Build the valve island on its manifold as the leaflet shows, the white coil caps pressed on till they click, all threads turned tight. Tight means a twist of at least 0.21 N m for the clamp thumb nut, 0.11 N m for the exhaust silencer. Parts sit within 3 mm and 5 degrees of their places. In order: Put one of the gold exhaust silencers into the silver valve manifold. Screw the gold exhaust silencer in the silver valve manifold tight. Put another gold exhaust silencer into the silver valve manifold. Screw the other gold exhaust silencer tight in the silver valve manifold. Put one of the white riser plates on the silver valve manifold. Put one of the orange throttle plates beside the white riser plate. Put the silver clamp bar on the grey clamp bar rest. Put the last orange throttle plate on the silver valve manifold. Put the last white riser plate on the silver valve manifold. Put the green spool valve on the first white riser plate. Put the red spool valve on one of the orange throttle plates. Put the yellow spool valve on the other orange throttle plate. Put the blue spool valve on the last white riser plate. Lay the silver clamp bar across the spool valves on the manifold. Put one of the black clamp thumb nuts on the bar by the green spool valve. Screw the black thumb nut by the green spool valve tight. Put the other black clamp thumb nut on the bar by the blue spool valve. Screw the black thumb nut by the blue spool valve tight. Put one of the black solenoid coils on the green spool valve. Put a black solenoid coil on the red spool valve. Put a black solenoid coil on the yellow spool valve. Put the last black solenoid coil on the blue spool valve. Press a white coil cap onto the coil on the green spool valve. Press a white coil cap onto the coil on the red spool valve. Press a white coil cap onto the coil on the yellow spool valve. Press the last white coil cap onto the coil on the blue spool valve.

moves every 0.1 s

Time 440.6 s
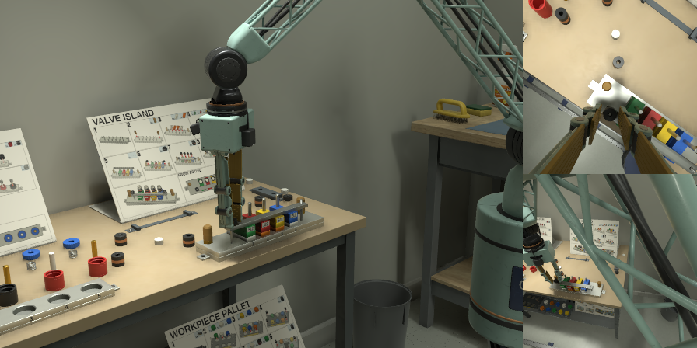C516 R480631612500600501538499593037e573476631

hold
hold
hold
R500500500500501500500
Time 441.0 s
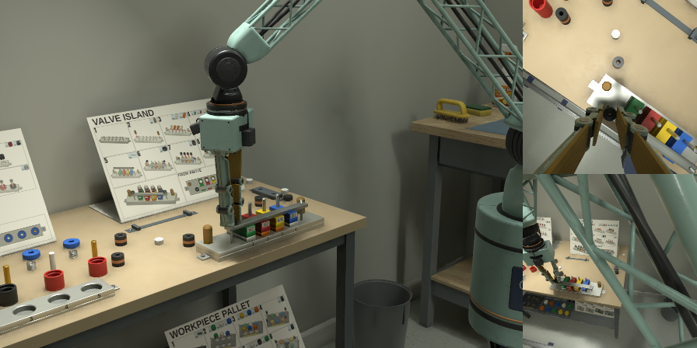C516 R480631612500600501537499593027e573476631

R500500500500514500500
R500500500500531500500
R500500500500540501500
R500500500500542501500
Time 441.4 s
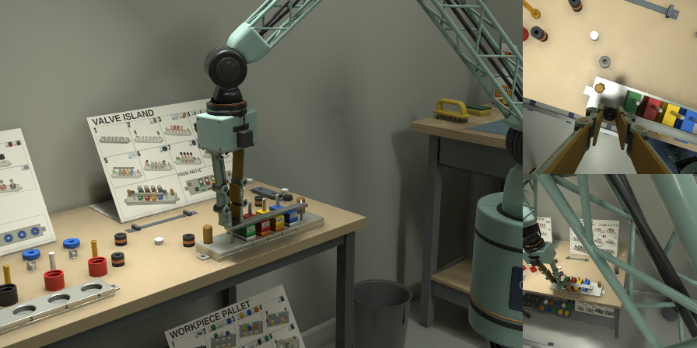C516 R480631612500600501569499573027e573476631

R500500500500542500500
R500500500500542500500
R500500500500541500500
R499500500500541501500
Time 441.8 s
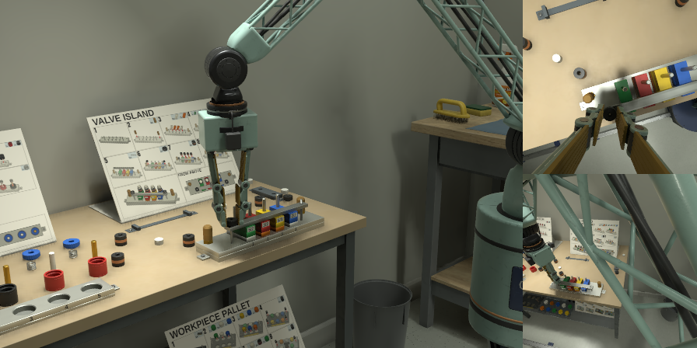C516 R480631612500600501598499520027e573476631

R499500500500542501500
R499500500500542501500
R499500500500541501500
R499500500500541501500
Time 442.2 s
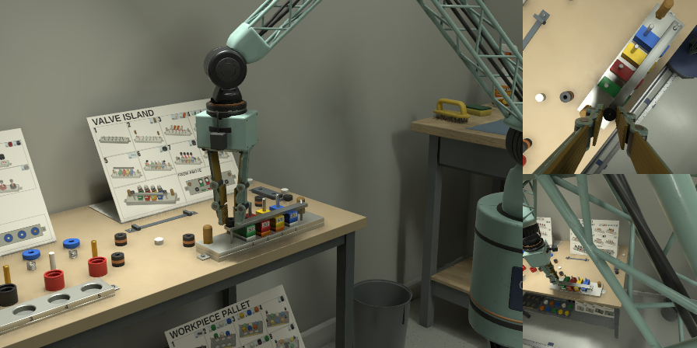C516 R480631612501600501591500459027e573476631

R499500500500535501500
R499500500500520501500
hold
hold
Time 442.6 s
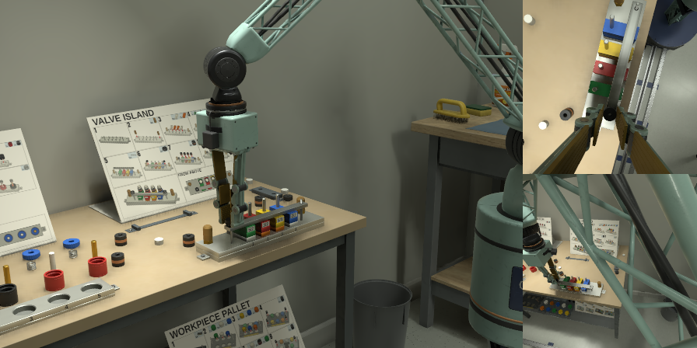C516 R480631612501600500573499432027e573476631

R499500500500500501517
hold
hold
hold
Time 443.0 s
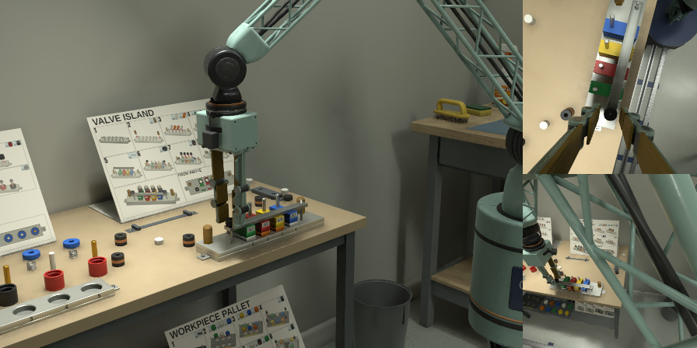C516 R480631612501600500573500431044e573476631

hold
R500493499
R501484500
R503469506
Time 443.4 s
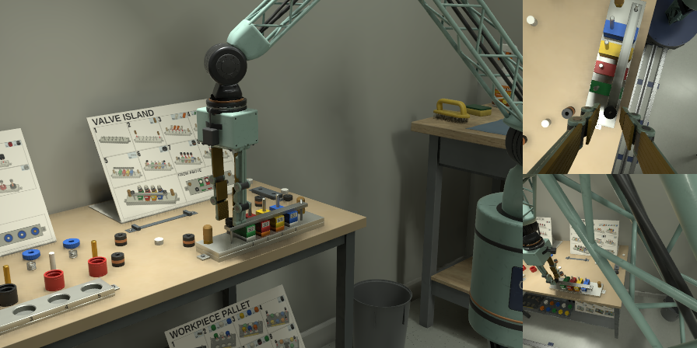C516 R480629611500600500573500432044e575475631

R505459515500499500500
R510467526500488500500
R514488535500474499500
R517506545501466499500
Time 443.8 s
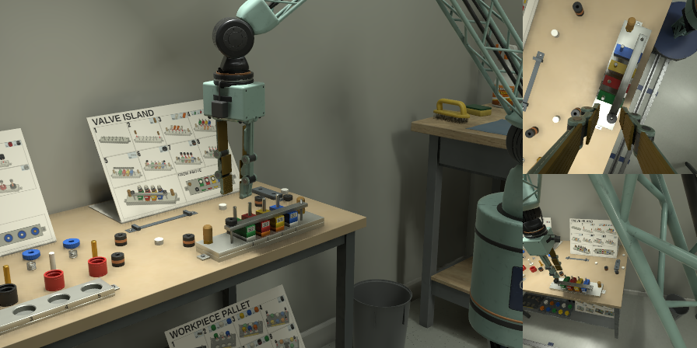C516 R483615619499600500581501441044e583468638

R519510552501465499500
R521511555501466499500
R520513555501467499500
R521512553501468499500
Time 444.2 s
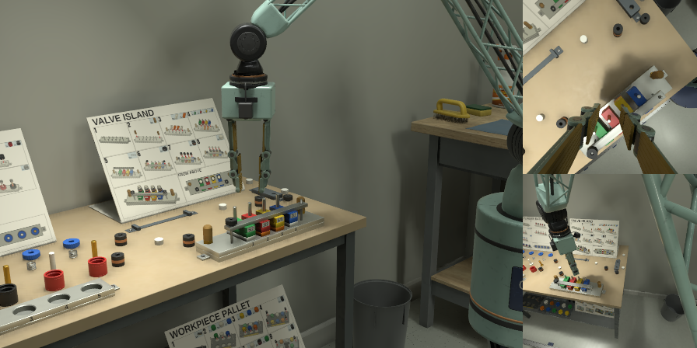C516 R492621644499600500600501494044e587465648

R521511554501468499500
R521512553502468499500
R521512554502467500500
R520512553502467500500
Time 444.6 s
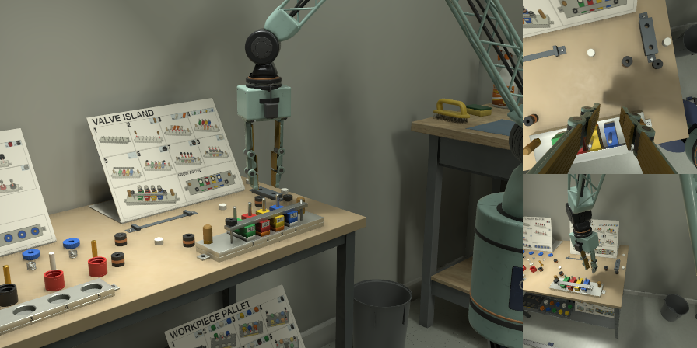C516 R501626666499600499591501541044e590463660

R520511554502468499500
R520512553502468499500
R521512554502468499500
R521512554502468499500
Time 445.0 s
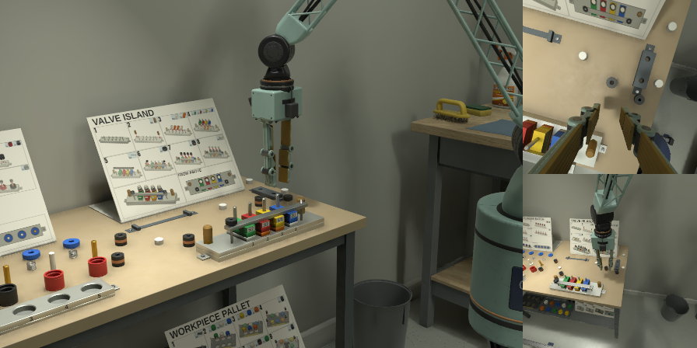C516 R510631689499600498562502578044e592463671

R517514547502472499500
R513518535502479500500
R508519520503487500500
R504516509
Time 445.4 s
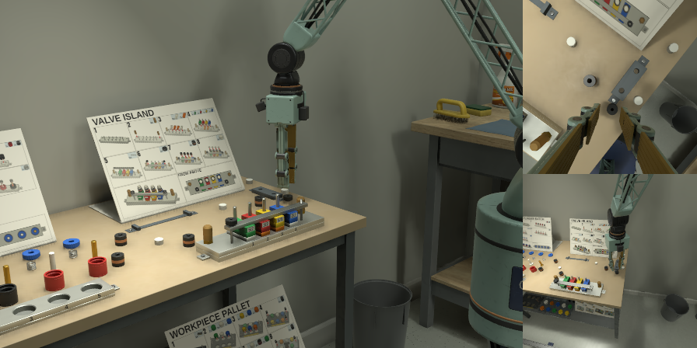C516 R515636704499600498535502594044e591465680

R500510502502499499500
hold
R500501499
hold
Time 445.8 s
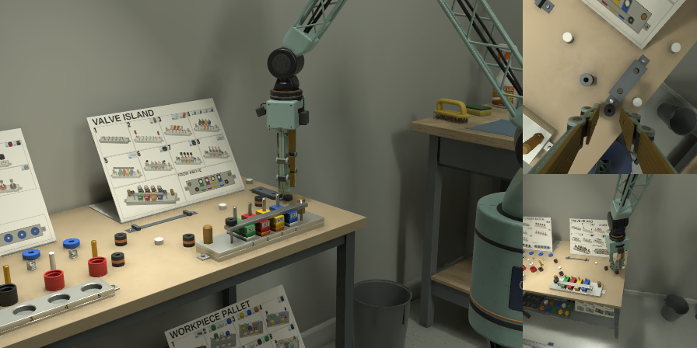C516 R516640705500600500532500595044e589466681

hold
R500502500
R501505500
R501510500
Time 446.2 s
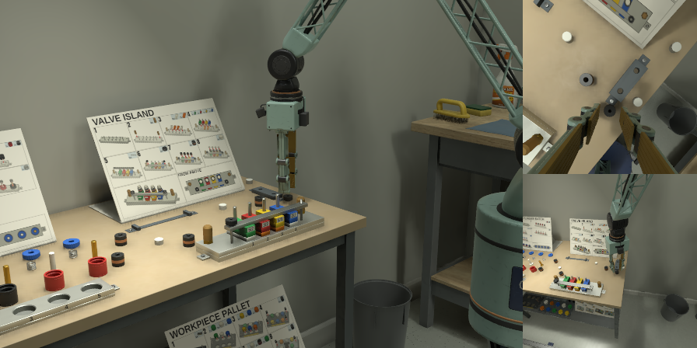C516 R516641705500600500532500595044e588467681

R501515499
R501516499
R501512500
R500505501
